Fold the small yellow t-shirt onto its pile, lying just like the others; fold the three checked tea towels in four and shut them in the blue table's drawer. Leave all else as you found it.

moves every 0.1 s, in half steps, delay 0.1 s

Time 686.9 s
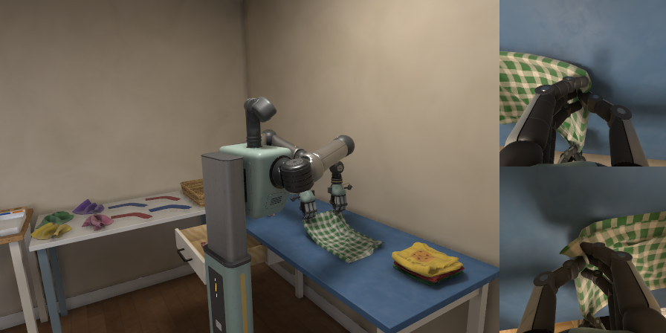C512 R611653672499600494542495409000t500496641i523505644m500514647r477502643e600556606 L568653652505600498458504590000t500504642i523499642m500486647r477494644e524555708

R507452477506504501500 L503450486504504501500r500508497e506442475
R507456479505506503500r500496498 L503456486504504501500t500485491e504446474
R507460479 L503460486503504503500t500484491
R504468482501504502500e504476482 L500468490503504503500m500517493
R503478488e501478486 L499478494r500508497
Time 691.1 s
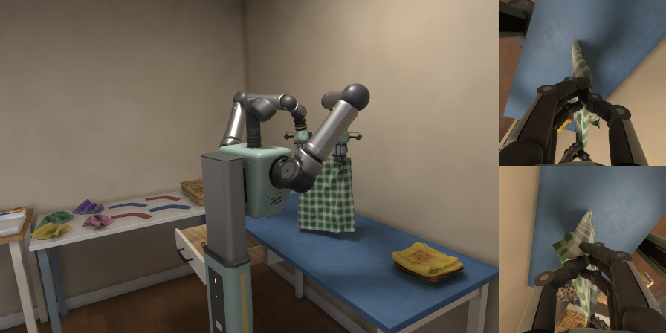C512 R604577632509599511438514423000t500497641i523504644m500514647r477500642e593505548 L567577660514599507561485578000t500503642i523502642m500486648r477496644e489503689

R465476484507532497500 L502476527509532498500
R466482486507530497500t500514492e482488481 L500484527507530497500
R470486487507526497500e474482481 L500486525507526497500t500484491
R476490490504518499500e482488488 L498490518505518497500
R485494492502512500500e495496497 L498494508502510499500
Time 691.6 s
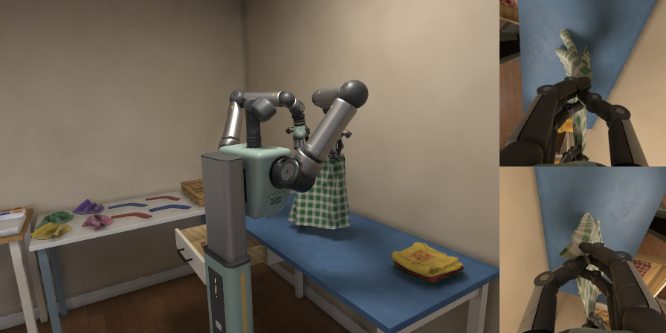C512 R597573629515598515421520442000t500497641i523504644m500514647r477500642e588502542 L568573667518598509578480559000t500503642i523502642m500486648r477496644e484502689

R495498497 L499498504502504499500i500501500
R499500498 Lm500520492
Rm500483493
Lr500508497
hold
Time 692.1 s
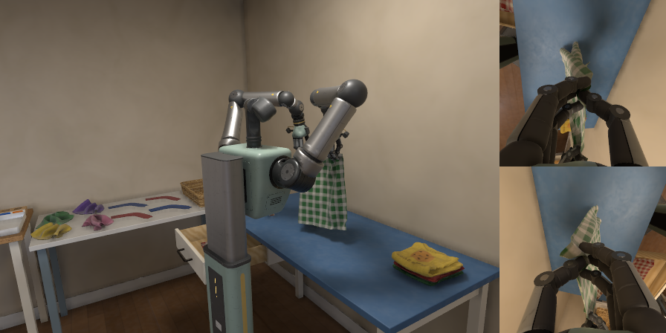C512 R596573629515598514420520444000t500497641i523504644m500514647r477500642e588502542 L568573667519598510579479557000t500503642i523502642m500486648r477496644e484502690

hold
Lt500484490
Li500501500
hold
hold
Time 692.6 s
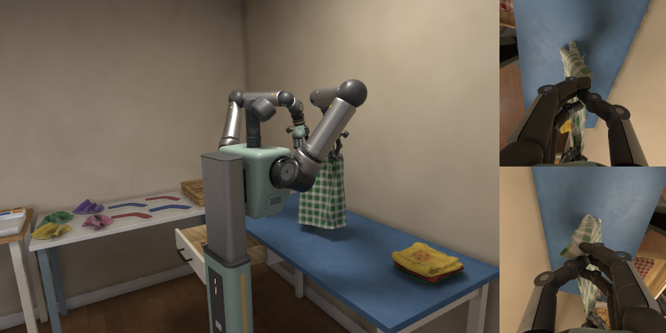C512 R596573629515598514420520444000t500497641i523504644m500514647r477500642e588502542 L568573667519598510579479557000t500503642i523503642m500486648r477496645e484502690

hold
hold
hold
hold
hold
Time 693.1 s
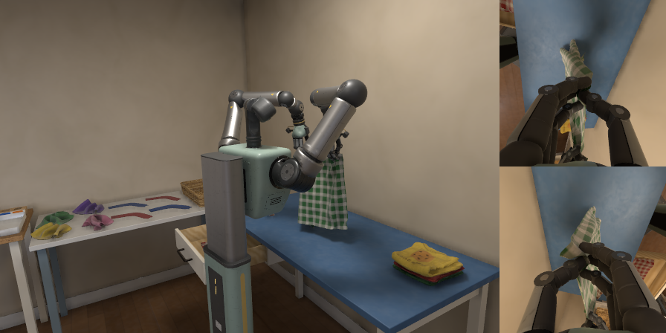C512 R596573629515598514420520444000t500497641i523504644m500514647r477500642e588502542 L568573667519598510579479557000t500503642i523503642m500486648r477496645e484502690

hold
hold
hold
hold
hold
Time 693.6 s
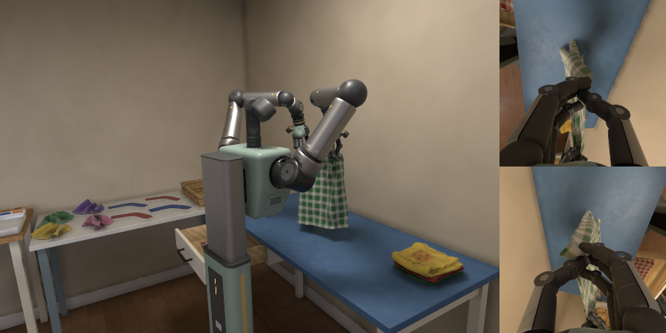C512 R596573629515598514420520444000t500497641i523504644m500514647r477500642e588502542 L568573667519598510579479557000t500503642i523503642m500486648r477496645e484502690

hold
hold
hold
hold
hold
hold
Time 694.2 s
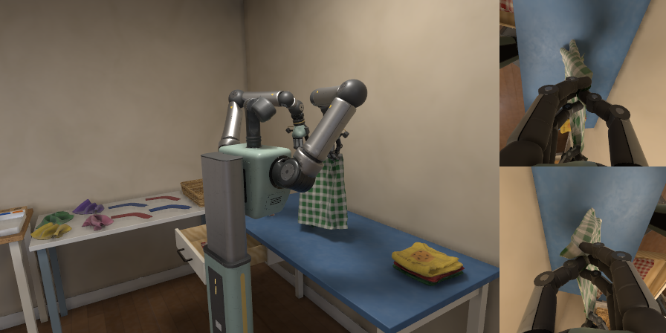C512 R596573629515598514420520444000t500497641i523504644m500514647r477500642e588502542 L568573667519598510579479557000t500503642i523503642m500486648r477496645e484502690

hold
hold
hold
hold
R501498506500500498500 L499498506
R503496515 L499496514
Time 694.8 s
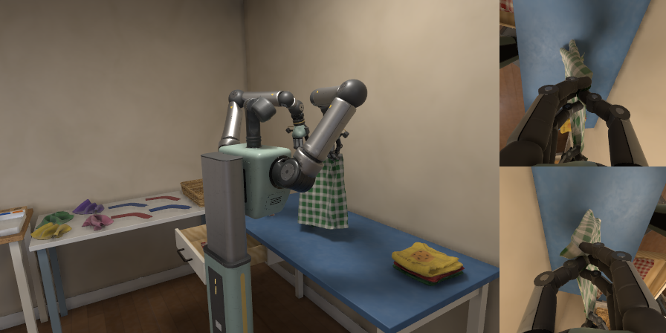C512 R596573629515598514420520444000t500497641i523504644m500514647r477500642e588502543 L568573667519598510579479557000t500503642i523503642m500486648r477496645e484502690

R505492530503500497500 L501492531503500497500
R506488545505500495500 L504488546506500493500
R510486556506500493500 L507486557506498493500
R513486560504500491500 L510486562506498493500
R518490562506500491500 L512488562506498491500e488504509
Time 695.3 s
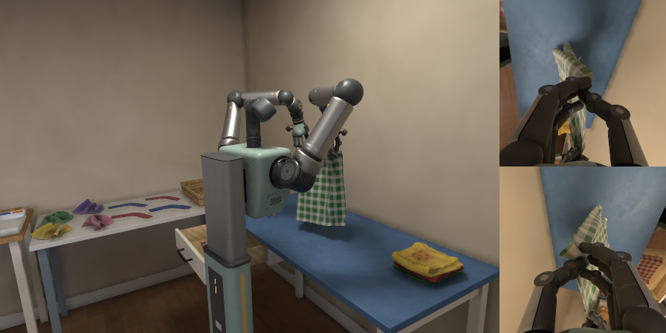C512 R598570640519597518420526445000t500497641i523504644m500514647r477500642e586501553 L570570678523596513578474557000t500503642i523503642m500486648r477496645e481503692

R521492560506500491500 L516490561507498489500e489504510
R524492555507500489500 L520492556506500491500e498506510
R527494552507500489500 L523494553506500491500
R530496548506500491500 L527494550506500491500
R533496545506500491500 L530496548508498492500
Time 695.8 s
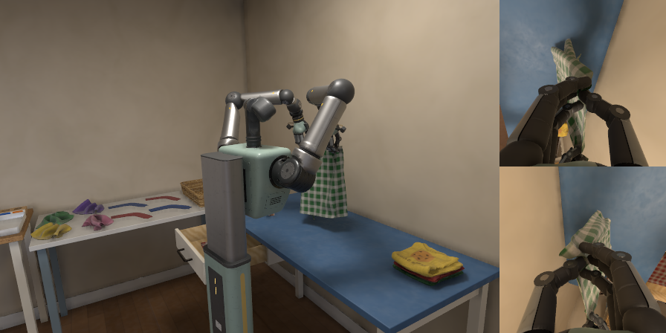C512 R604568656527594522423535447000t500497641i523504644m500514647r477500642e583501565 L576568694531593518576465555000t500503642i523503642m500486648r477496645e480505695

R538498540506500491500e497508532 L533498543508498492500
R543500537506500491500e499508531 L536498539506498491500
R549500536506500491500e503512531 L542500539506498491500
R555504538506500491500 L551502539506500491500
R563508537506500491500 L558508542506500491500
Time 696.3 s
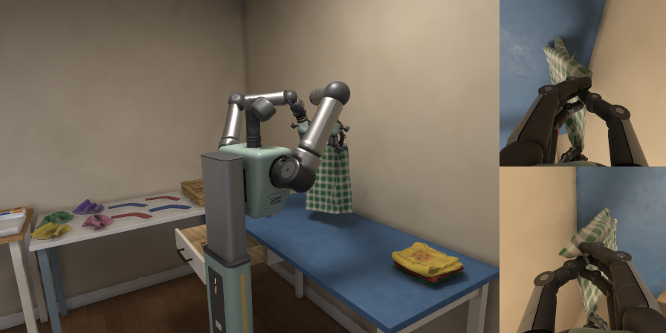C512 R614568668533590527425543449000t500497641i523504644m500514647r477500642e583503573 L587568706537590523572456554000t500503642i523503642m500486648r477496645e486507696

R567510540506500491500 L562510543506498493500
R564512535506500491500 L558512540506498493500e551528512
R555516529504500491500 L549514534506500491500
R537518517504500493500 L532518522506500493500
R519522507503500495500 L516522510503498495500
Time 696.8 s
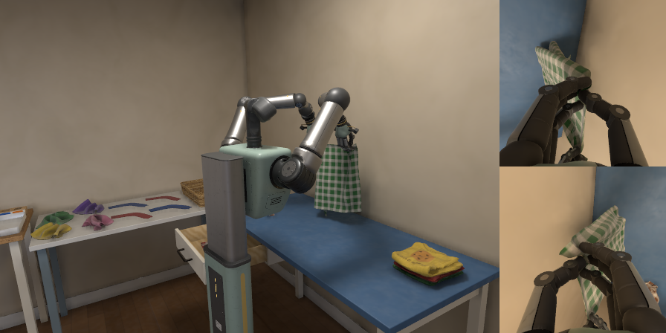C512 R630572679539587531429550451000t500497641i523504644m500514647r477500642e585509581 L602572717543586527570450551000t500503642i523503642m500486648r477496645e496513698

R507536496 L502536500
R498554489500500500500 L493552494500500500500
R494564488497500503500 L490562491499500504500
R493566488497500505500 L486564491497500505500
R486560482494500507500e518516502 L481558485495500505500
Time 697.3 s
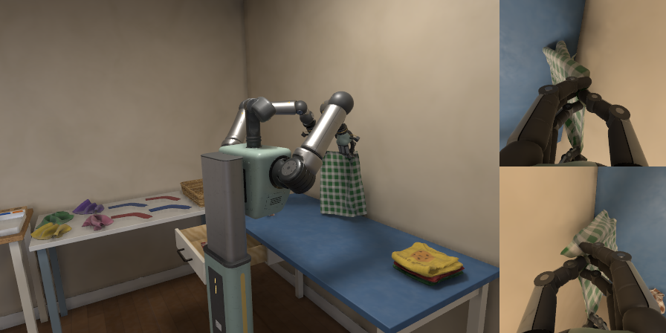C512 R630584679539587531428550451000t500497641i523504644m500514647r477500642e591513581 L602584717542586527570450551000t500503642i523503642m500486648r477496645e497518703

R477548476494500509500e512510501 L474550481494498507500
R468542470494500509500 L465542475494498509500
R465542467494500509500 L458540470491500510500
R461542464494500509500 L456540467491500510500e492506508
R463538467494500509500 L458536470494500509500
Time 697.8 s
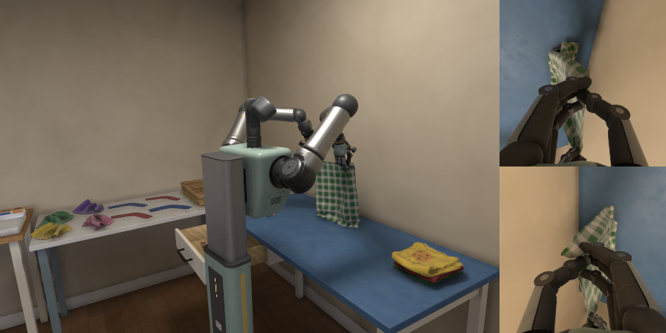C512 R620598672532591526425541449000t500497641i523504644m500514647r477500642e594515579 L593598710535591521573459554000t500503642i523503642m500486648r477496645e494520706

R477524476494500507500 L472522479497500505500
hold
hold
hold
R486518482497500503500 L481516485497498505500
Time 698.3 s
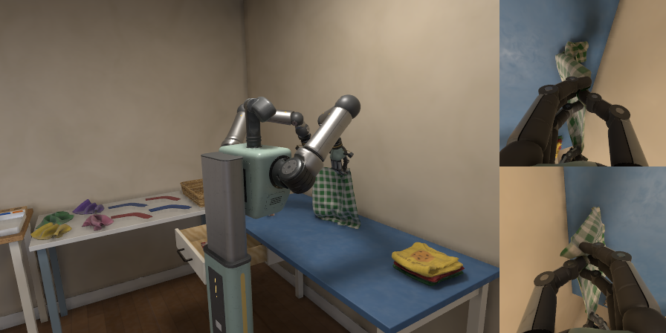C512 R617601670529593524423538448000t500497641i523504644m500514647r477500642e595515579 L590601708533592520575461554000t500503642i523503642m500486648r477496645e493520707

R468534472494498507500 L463534473494500509500
R463542467494498509500 L458542470494500509500
R464542469494500509500 L459540472494500509500
R466542469492500508500 L461540472494500509500
R464544469491500510500e509514504 L461542472494500509500
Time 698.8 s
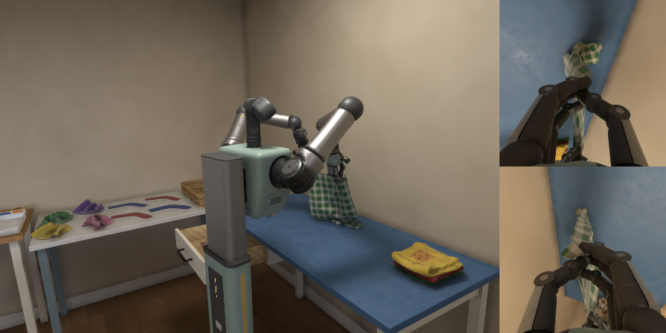C512 R608611663522596520421529446000t500497641i523504644m500514647r477500642e598518577 L580611701526595515577470556000t500503642i523503642m500486648r477496645e492524710

R464544471493500511500 L461542472493498511500
R464542471494500509500 L461542472493498511500e504512507
R464542469494500509500 L462542470492500508500e502512509
R464544469494498509500t500514492 L462542470492500508500
R466544469494498509500 L462542470494500509500
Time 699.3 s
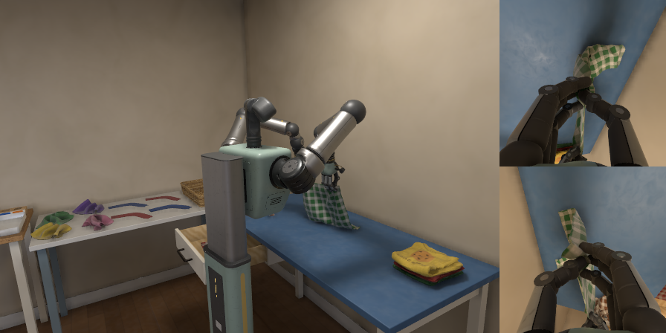C512 R599622656515598515419520444000t500497641i523504644m500514648r477500642e601521578 L572622695519598509579479557000t500503642i523503642m500486648r477496645e491527712

R464544471491500510500 L462542470493500511500
R464544471491500510500 L461542472493500511500
R464544469493498511500 L461544472493500511500
R466544469494498509500 L462544470494500509500
R466544471494500509500 L462542470492500508500
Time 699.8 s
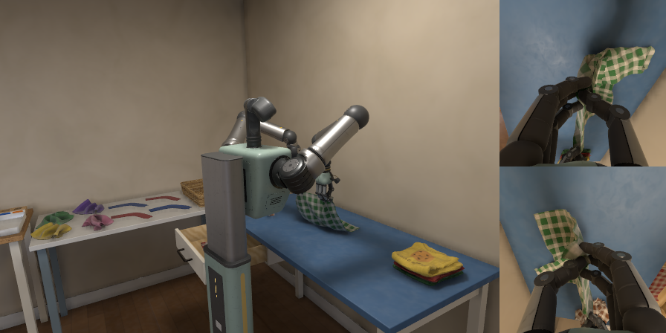C512 R588634649505600508419509443000t500497641i523504644m500514648r477500642e605527579 L561635688510599503581490558000t500502642i523503642m500485648r477496645e493532715

R466546471493500511500e511526513 L461544472491500510500
R466546471491498510500 L463542473493500511500
R466546471491498510500 L463544473493500511500
R466544469494500509500 L463544473494500509500e508542516
R464544469494500509500 L462544470494500509500e508546518
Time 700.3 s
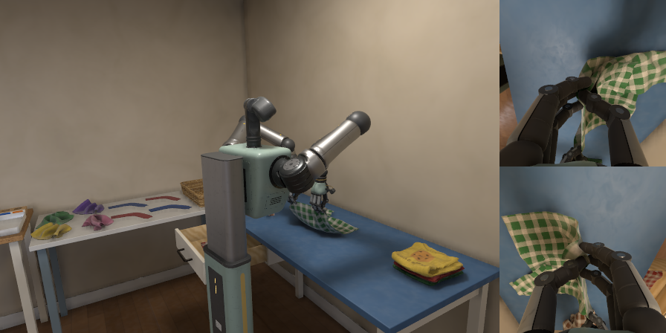C512 R580645643497600502418499442000t500497641i523504644m500514648r477500642e608534583 L552645682502600497581500558000t500502642i523503642m500485648r477496645e495540718

R464546471493500511500 L460542470493500511500e511538513
R464544471493498511500 L461542472493500511500e512530509
R464544469494498509500 L462544470493500511500e515526506
R464544469494498509500 L462542470494500509500
R464544469494500509500 L462542470494500509500
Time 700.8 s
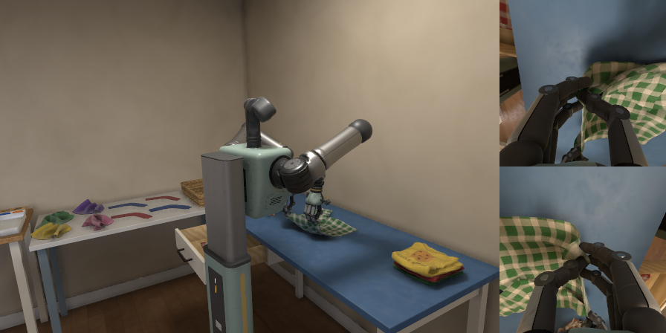C512 R570657636489599496419489442000t500497641i523504644m500514648r477500642e610543586 L543657675493599491581511557000t500502642i523503642m500485648r477496645e498548720

R462544470494500509500 L459542472494500509500
R464544471494498509500 L461540472494500509500e503554515
R468540472494498509500 L465536473494500509500
R471532475494500507500 L469532476494500507500
R480522481497500505500 L477522482497500505500
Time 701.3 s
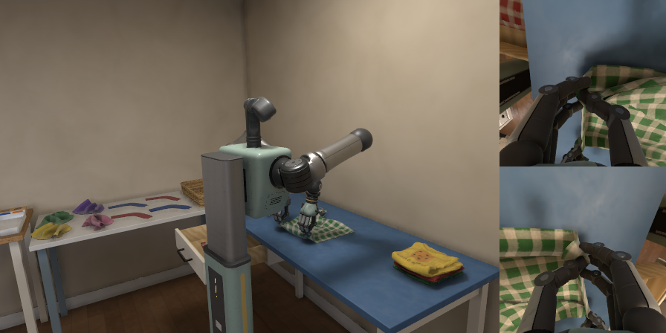C512 R561667629481598491420480443000t500497641i523504644m500514648r477500642e612552589 L533668668485598486580520556000t500502642i523503642m500485648r477496645e500559723

R487516487 L485514486
L492506492
hold
R499500496
hold
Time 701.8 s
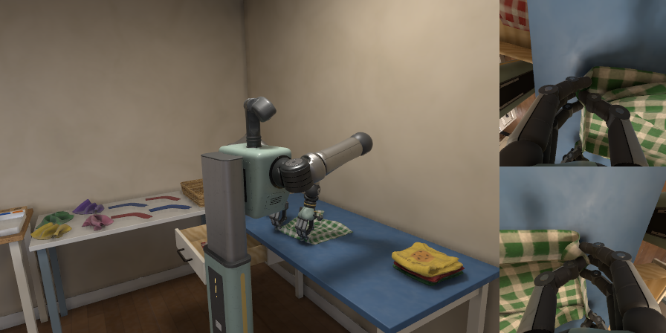C512 R558670627480597490421478443000t500497641i523504644m500514648r477500642e612554590 L531671666484597485580522556000t500502642i523503642m500485648r477496645e500560723

hold
B496500500
B485500500
B469500501
B457500501
B454500500
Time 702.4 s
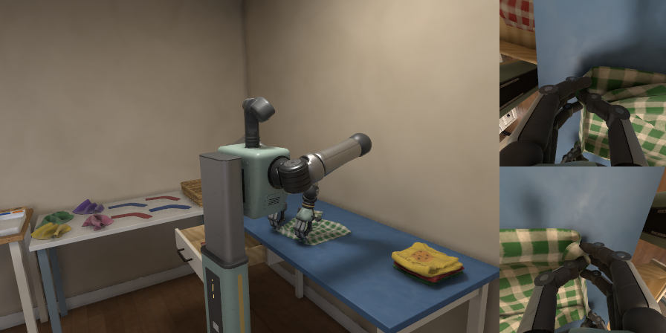C512 R552671623479597490421477443000t500497641i523504644m500514648r477500642e603554583 L525671662483597484580523556000t500502642i523503642m500485648r477496645e491560716

B460500500
B474500500
R512506503498498501500
hold
hold
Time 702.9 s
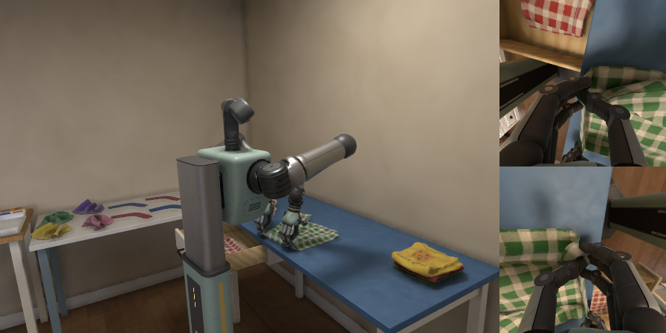C512 R539670613480597490421478443000t500497641i523504644m500514648r477500642e593554577 L511670652484598485580521556000t500502642i523503642m500485648r477496645e482560709

hold
hold
hold
hold
hold
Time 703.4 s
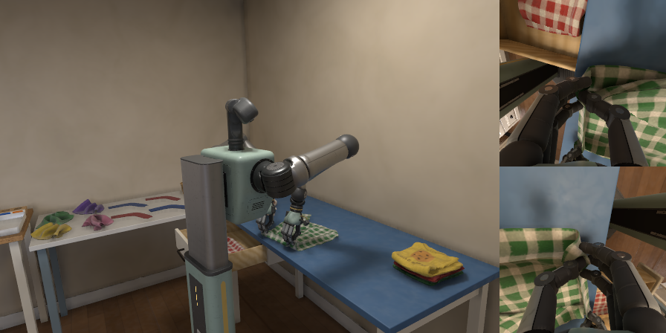C512 R539670614480597490421477443000t500497641i523504644m500514648r477500642e594554577 L512670653484598485580522556000t500502642i523503642m500485648r477496645e482560710

hold
hold
R499498498 L499498498
hold
hold
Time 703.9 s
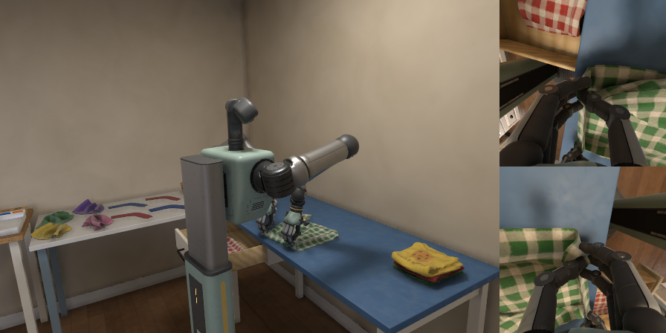C512 R540670614480597489421477443000t500497641i523504644m500514648r477500642e594554577 L513671653484597485580522556000t500502642i523503642m500485648r477496645e482560710

hold
hold
hold
R499504496 L497502495
R499508494 L497504495
R499510494 L497506497
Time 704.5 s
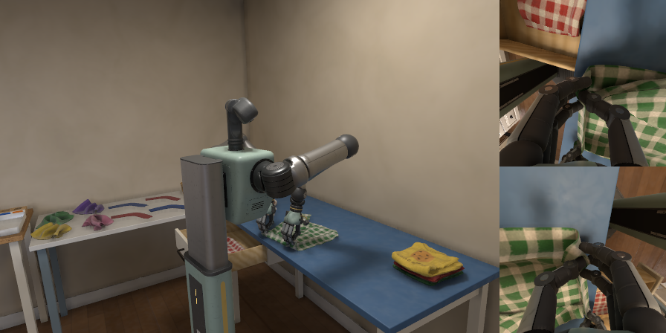C512 R540671614480597489421477443000t500497641i523504644m500514648r477500642e594554577 L512671653484597485580522556000t500502642i523503642m500485648r477496645e482561710

R501510494 L499506498
R501508494 L497504497
R501508494 L497504497
R500506492
R500506492 L497502497
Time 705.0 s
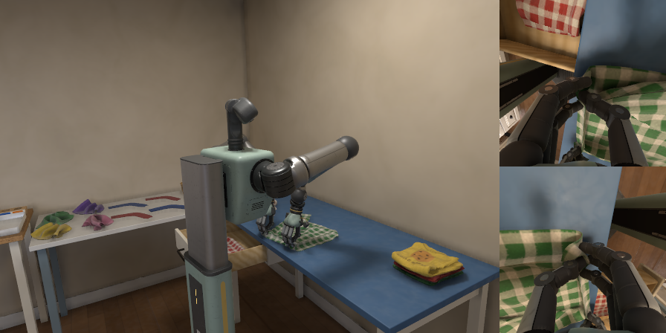C512 R540673614480597490421477443000t500497641i523504644m500514648r477500642e594556577 L512673653484597485580522556000t500502642i523503642m500485648r477496645e482562710

R502504492 L495502497
R502504492 Lt500485491
R500502490t500508496i500497499m500486495r500501501 L495500497t500491495i500496501m500516494r500504498
R500502490t500498501i500503501m500492497r500507503 L493498496t500501500i500492503m500510496r500499500
R500500490t500488504i500510503m500500499r500514504 L493498496t500511503i500485505m500502498r500492501
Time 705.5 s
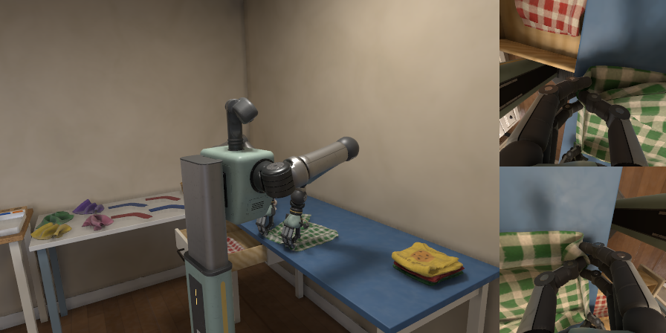C512 R539673613479597490421477443000t500497641i523504644m500514648r477501643e594556577 L512673653484597485580522556000t500502642i523502642m500485649r477496645e482562710

R498500489t500490504i500507502m500497499r500509503 L493498494t500509504i500489505m500505498r500495502
R496498489t500487504i500509502m500501500r500510502 L494498492t500512503i500487503m500502498r500492501
R496498491t500494502i500503501m500500499r500503501 L494498492t500509502i500493502m500502499r500497501
R496496491t500494500i500505500m500504500r500504500 L495496495t500508501i500494500m500496500r500495500
R496496491t500494500i500506500m500507500r500506500 L495496495t500507500i500494500m500492500r500493500
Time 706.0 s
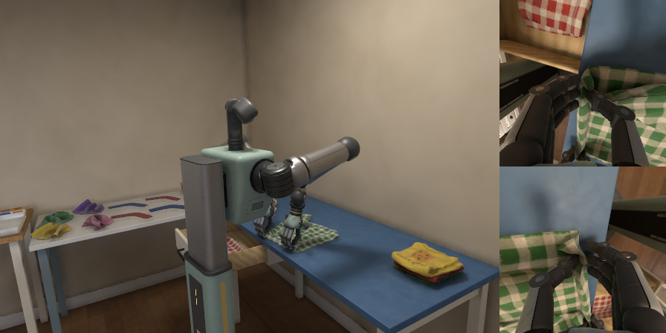C512 R539673611480597489421477443011t500484645i523514647m500513646r477514647e595556576 L510673652484597485580522556009t500515645i523486647m500489646r477488647e482562710

Rt500491500i500509500m500510501r500509500 Lt500508499i500492499m500489500r500490500
Rt500490500i500510500m500510500r500510500 Lt500509499i500490500m500489500r500489500
Ri500507500
hold
Li500498500
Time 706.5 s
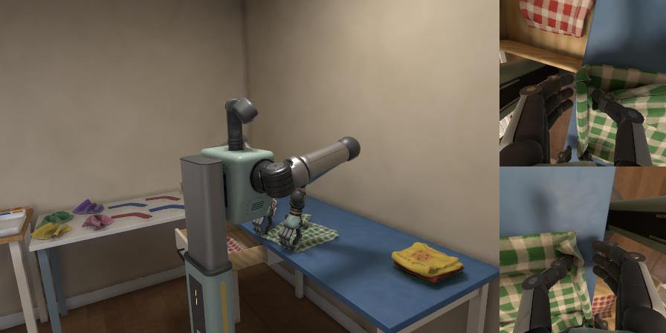C512 R539673610480597489421477443034t500473645i523525647m500525647r477525647e595556576 L510673651484597485580522556033t500526645i523475647m500475647r477475647e482562710

hold
hold
R499498496 L501498496
hold
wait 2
R500490498t500499500i500501500m500501500r500501500 L499490498t500501500i500499500m500499500r500499500
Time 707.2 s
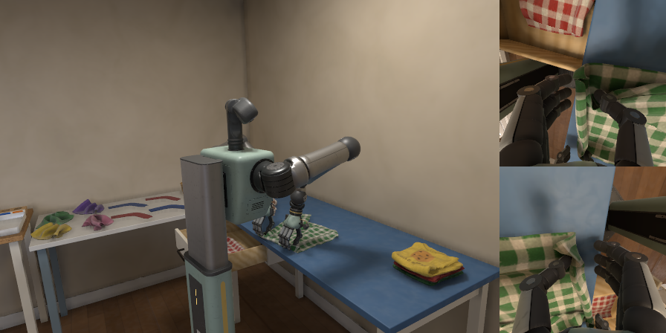C512 R539673610480597489421477443035t500473645i523526647m500526647r477526647e595556576 L510672651484597485580522556034t500527645i523475647m500475647r477475647e482562710

R500480498 L499480498t500502500i500498500m500498500r500498500
R500464500t500497500i500504500m500504500r500504500 L500466498t500504500i500496500m500496500r500496500
R500450500500502500500t500499500i500501500m500501500r500501500 L502454499500502498500t500502500i500499500m500498500r500499500
R502446500500510498500t500496500i500504500m500504500r500504500e496458481 L504448501503508497500t500504500i500496500m500496500r500496500
R504450499499520494500t500499500i500501500m500501500r500501500 L504448501503514495500t500502500i500499500m500498500r500499500
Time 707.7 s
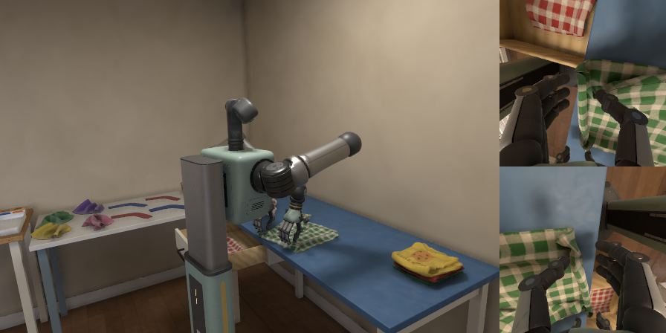C512 R539663610480597490419478445040t500470645i523528647m500528647r477528647e595549572 L511663652485598486581521554040t500530645i523472647m500472647r477472647e479556710

R506454501500528492500t500496500i500503500m500503500r500503500 L510450502504520491500t500503500i500497500m500497500r500497500e494458490
R508456502498532491500t500499500i500501500m500501500r500500499 L513452507507522489500i500499500m500499500r500499500
R510460502498534491500t500497500i500503500m500503500r500502500 L519456508509524490500t500502500i500498500m500498500r500498500
R512466501498534489500t500499500i500501500m500501500r500501500 L522460509507524489500
R514470501498534489500t500498500i500502500m500502500r500503500 L528464513507524489500t500502500i500498500m500498500r500498500
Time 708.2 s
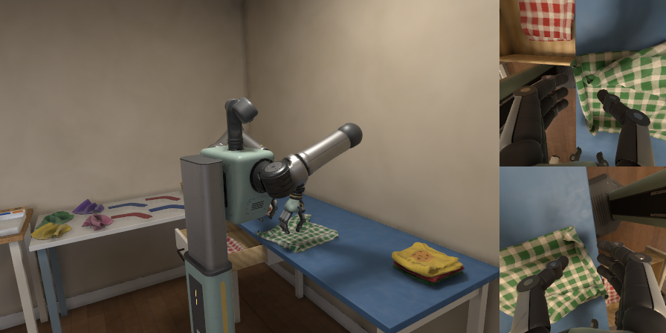C512 R543651611487599494404486474046t500468645i523531647m500531647r477531647e594541568 L516650654493600494593509535046t500533645i523469647m500469647r477469647e477546707

R516474502498534489500m500501500r500501500 L529470517507524489500
R514482501500532492500t500498500m500502500r500502500 L529476517506522491500
R514488501499526494500m500501500 L527484515506518493500r500499500
R510494500499518496500 L522490509504514493500
R506498499499510496500 L511494505
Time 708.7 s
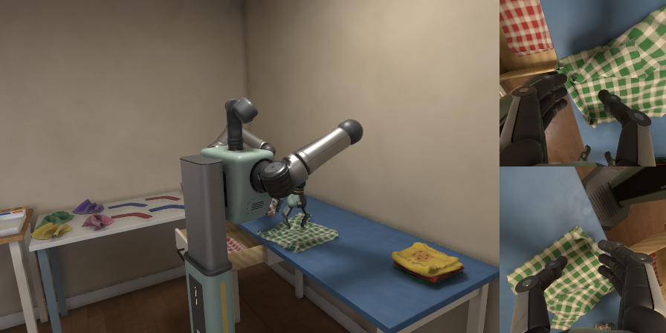C512 R546648612492600496400491497049t500466645i523532647m500532647r477532647e594538566 L523646659499600500598501520048t500534645i523468647m500468647r477468647e477542706

R502498499500504498500 L504496501500504498500
hold
L499500498
hold
hold
hold
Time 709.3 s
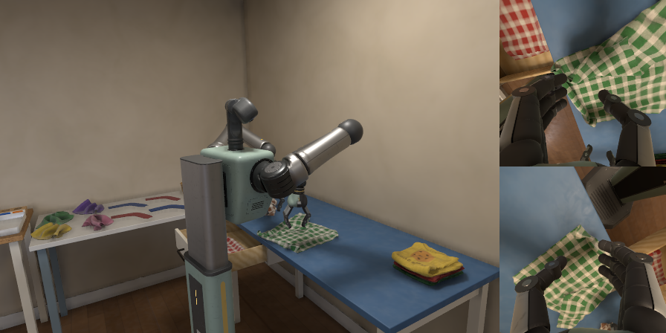C512 R547648612492600496400492499049t500466645i523532647m500532647r477533647e594538565 L523646659500600500598500518048t500534645i523468647m500468647r477467647e476542706

R500502500500504500500 L504498501
R501504502500508498500 L509496504500504500500
R505506503500514498500 L521494509500510500500e508492494
R509510506502520499500 L530492513502512500500
R510514509502526499500e504510501 L537492517502514500500
R512516509502528499500 L543492518500518500500
